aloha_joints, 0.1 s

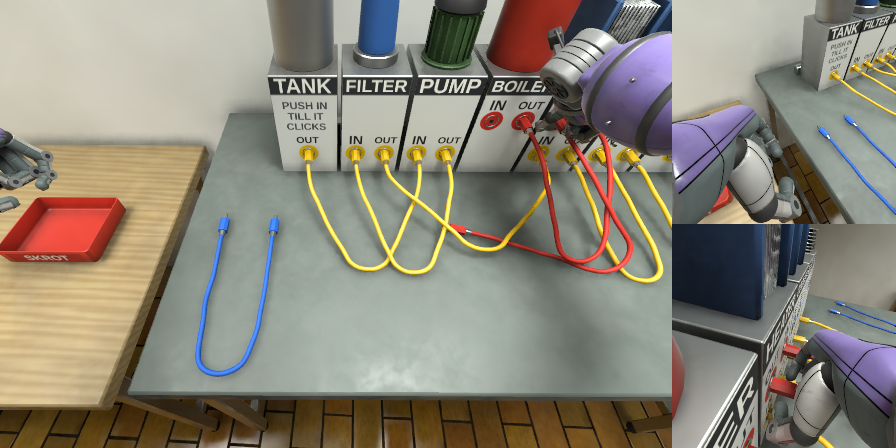R joints 101 42 -90 58 43 -75 127, 670 -435 123, 43 0 -90, -3 -100 -2, 16, tips 17 25 107, 17 70 107, 7 43 72, -10 41 66. L joints 32 72 4 93 98 -82 5, 424 398 192, -26 -41 -87, -96 18 21, 16, tips 17 -25 106, 17 -69 108, 6 -43 74, -10 -40 66. Torso joints 471. Base. Head 0 52. Camera 141 1 503, 62 0 -79, 0 -100 0
[0.565, 1.260, 0.075, 1.623, 1.717, -1.436, 0.081, 0.17, 0.017, -0.025, 0.106, 0.017, -0.069, 0.108, 0.006, -0.043, 0.074, -0.010, -0.040, 0.066, 1.754, 0.740, -1.563, 1.019, 0.751, -1.304, 2.216, 0.17, 0.017, 0.025, 0.107, 0.017, 0.070, 0.107, 0.007, 0.043, 0.072, -0.010, 0.041, 0.066, 0.471, 0.000, 0.000, 0.000, 0.000, 0.906]

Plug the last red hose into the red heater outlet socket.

[0.560, 1.264, 0.084, 1.628, 1.721, -1.437, 0.083, 0.17, 0.017, -0.025, 0.106, 0.017, -0.068, 0.108, 0.006, -0.043, 0.074, -0.010, -0.040, 0.066, 1.801, 0.776, -1.611, 1.084, 0.782, -1.324, 2.239, 0.18, 0.017, 0.025, 0.106, 0.017, 0.069, 0.107, 0.006, 0.044, 0.077, -0.010, 0.041, 0.066, 0.470, 0.000, 0.000, 0.000, 0.002, 0.906]
